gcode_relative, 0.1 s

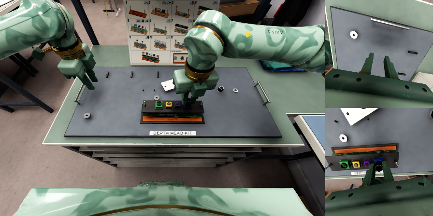R 417 -89 107, 0 0 -100, 16 -99 0, 21. L 497 262 107, 0 1 -100, 100 -2 0, 29. Base. Head 0 58. Camera 171 0 453, 53 0 -85, 0 -100 0

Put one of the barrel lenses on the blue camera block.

T1 G91 G1 X0.0 Y0.0 Z0.0 A0.1 B0.0 C-11.3 S17.9
